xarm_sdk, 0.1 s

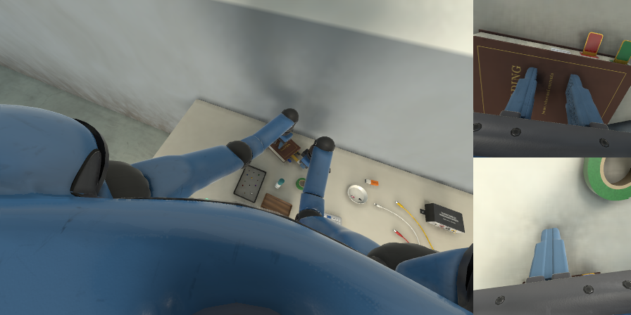R 495 -245 23, 1 0 -100, -81 59 0, 0. L 582 -84 47, 0 0 -100, 58 81 0, 39. Base. Camera 85 17 816, 41 11 -90, 27 -96 0
right.set_servo_cartesian([495.5, -245.4, 23.2, -179.8, 0.2, -126.1])
right.set_gripper_position(0)
left.set_servo_cartesian([581.9, -84.1, 46.9, 180.0, 0.1, 144.4])
left.set_gripper_position(351)
base.move(0.0, 0.0, 0.0)

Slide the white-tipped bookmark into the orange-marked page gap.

right.set_servo_cartesian([509.7, -229.1, 23.0, -179.9, 0.1, -126.2])
right.set_gripper_position(3)
left.set_servo_cartesian([580.9, -83.6, 35.7, 180.2, 0.0, 144.3])
left.set_gripper_position(353)
base.move(0.0, 0.1, 0.0)
